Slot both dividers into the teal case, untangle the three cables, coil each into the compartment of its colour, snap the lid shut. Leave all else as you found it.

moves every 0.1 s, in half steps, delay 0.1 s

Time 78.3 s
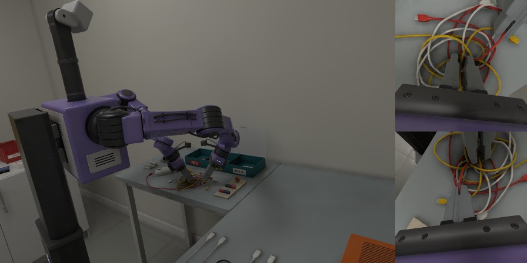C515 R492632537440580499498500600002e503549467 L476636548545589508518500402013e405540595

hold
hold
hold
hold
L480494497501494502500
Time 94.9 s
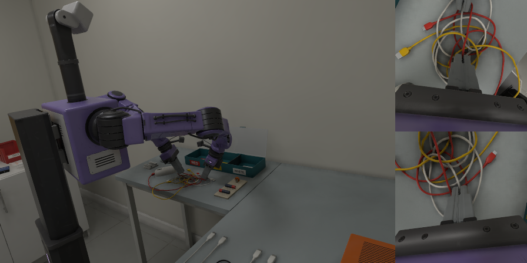C515 R491637551453587518536500593002e502550468 L466629553540591496475507404002e389541606

L494512475
hold
hold
L499496498
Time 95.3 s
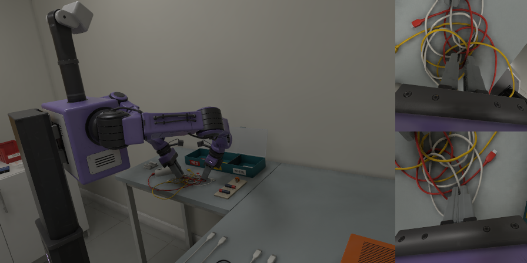C515 R492637551454587518536500593002e502550468 L465632549540592496475507404015e391543605

L497476500
L500456503500504500535
L521448512497516502500
L545454521492530503500
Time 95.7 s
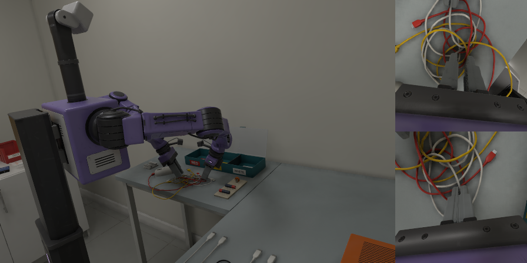C515 R492637551454587518536500593002e502550468 L464629549540591496474507404030e390541605

L563468529488538504500
L567482528487538502500
L550492521491528501500
hold
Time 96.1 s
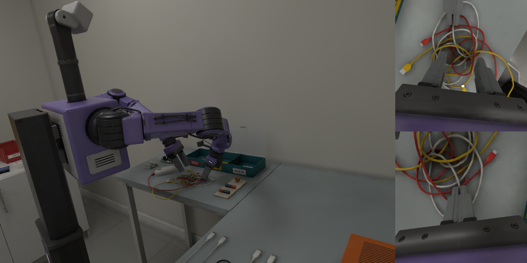C515 R492637551454587518536500593002e502550468 L472623553537592485459502409050e390538606

L512498503497508500500
hold
hold
hold
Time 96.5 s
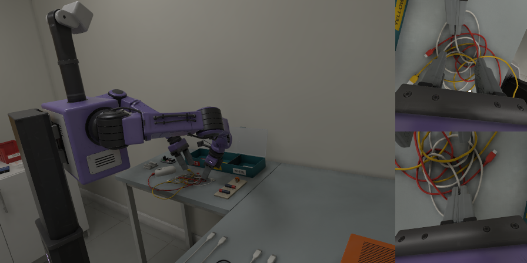C515 R492637551454587518536500593002e502550468 L476623554535592481452500412050e391539605

hold
hold
L496502501483490507462
L492506503465480513500
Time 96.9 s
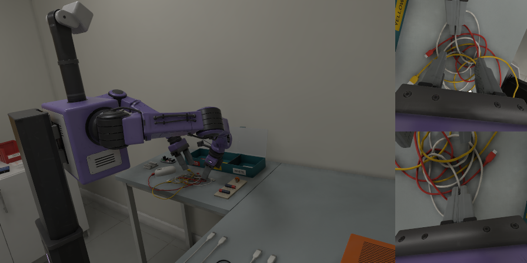C515 R492637551454587518536500593002e502550468 L476623554535592480452500412050e391539605

L489508505451470518500
L489512505447468519500
L494524509456474517500
L498538514468482514500
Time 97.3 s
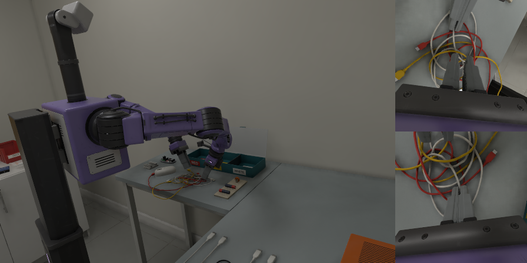C515 R492637551454587518536500593002e502550468 L474624555531588464466474409012e387545607

L503550515480490507500
L505556514
L505558506
L504554502
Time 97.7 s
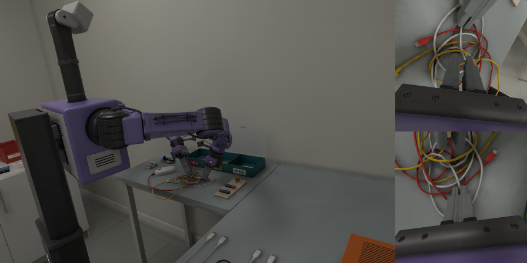C515 R492637551454587518536500593002e502550468 L475632557529585456473463411012e385553607

L503538498
L502522499500500500488
hold
hold
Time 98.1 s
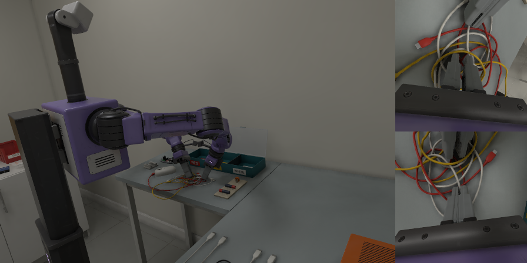C515 R492637551454587518536500593002e502550468 L475638557529585455473463411000e386557606

L500500500
hold
hold
L489482508
L476466515503496500540
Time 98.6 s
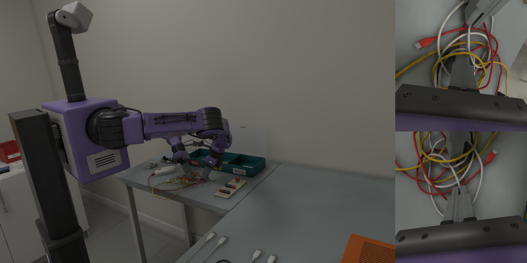C515 R492637551454587518536500593002e502550468 L475638557529584455473462411000e386557606

L471458514515476504540
L470458507529454506540
Re500502500 L472462498539436506500e510418503
L473462493545426507500e530424490
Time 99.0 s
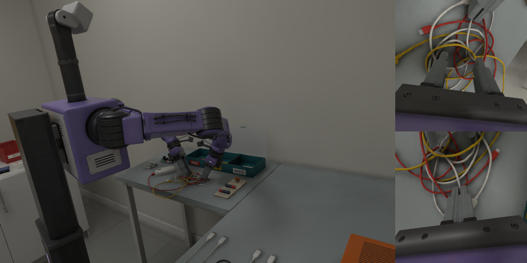C515 R491637551454587518536500593002e502550468 L471632559533589467486470405046e383550608

L473462490546420506500
L474460492547422503500
L481468494537440500500
hold
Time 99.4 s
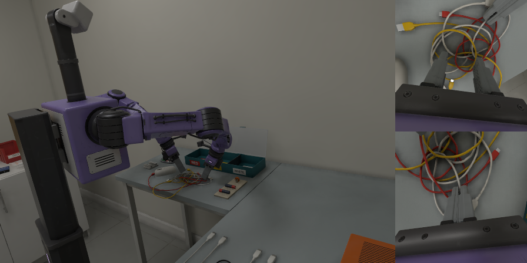C515 R492637551454587518536500593002e502551468 L466626557535594504526494404046e389539606

hold
hold
hold
L500500500500498500500
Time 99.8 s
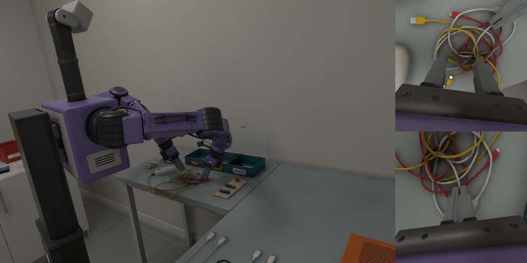C515 R492637551454587518536500593002e502551468 L466625557535593514536500407046e394536603

L500500500
hold
L500502500500500500465
L502518503500496500500
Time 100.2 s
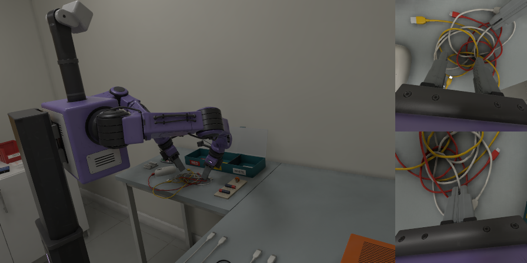C515 R492637551454587518536500593002e502551468 L466625557535593514537500407046e394536603

L506536508498494501500
L510550510498492501500
L510554510498492501500
L509554509
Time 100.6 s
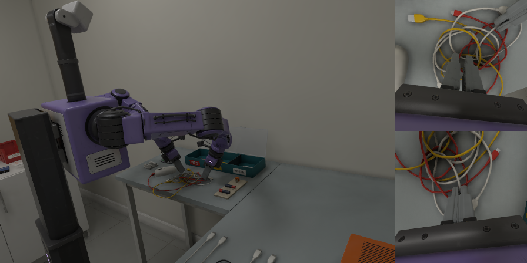C515 R492637551454587518536500593002e502551468 L467630558534593515540500408011e395538602

L506550505
L504536502
hold
L500508500
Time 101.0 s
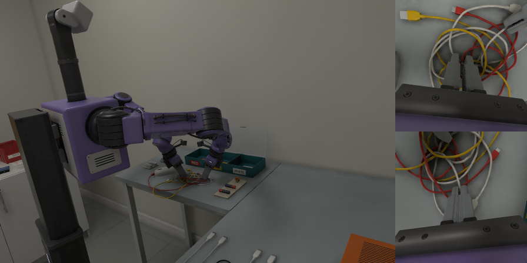C515 R492637551454587518536500593002e502551468 L468637559533593515541500409011e397543601

hold
hold
L500500500500500500489
hold
hold
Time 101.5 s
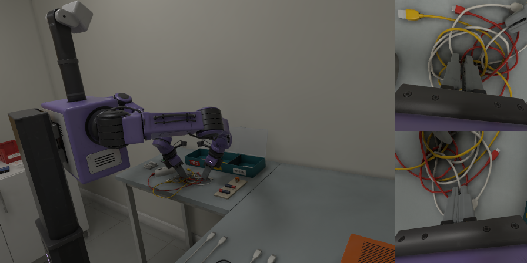C515 R492637551454587518536500593002e502551468 L468638559534593515541500409003e397544601

hold
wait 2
L499482508500500497500
L500464517500502497500
L503454528502508499500
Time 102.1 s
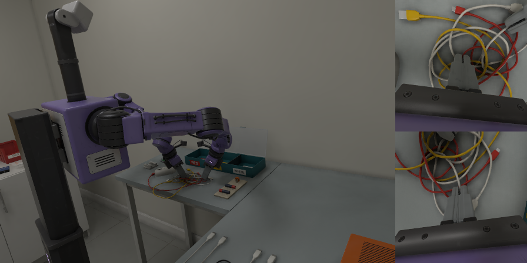C515 R492637551454587518536500593002e502551468 L468637560534593515541500409002e397544601

L505454531503516500500
L510460537506528501500
L514468539507538503500
L519472543508544501500
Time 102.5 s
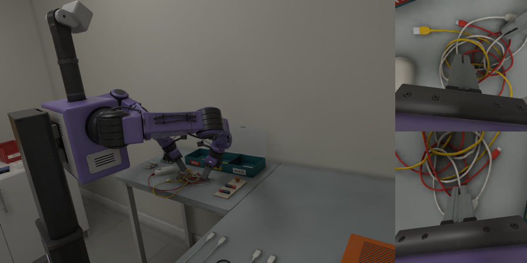C515 R492637551454587518536500593002e502551468 L469630564536593513532501405002e393539604

L519476543508548501500
L520476545508548501500
L519476543508548501500
L519476543508548501500
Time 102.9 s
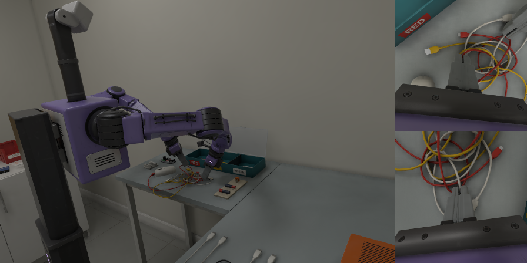C515 R492637551454587518536500593002e502551468 L472626571537592508508506400002e389535606

L518478541507546503500
L514484529506534501500
hold
L503496508
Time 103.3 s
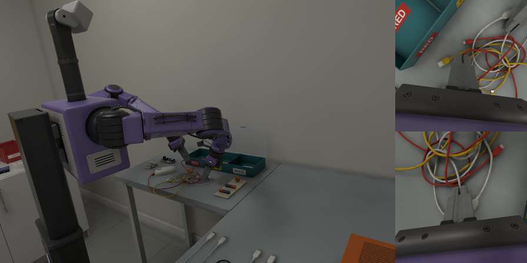C515 R492637551454587518536500593002e502551468 L474623577538593503485509402002e387533607

hold
hold
hold
hold
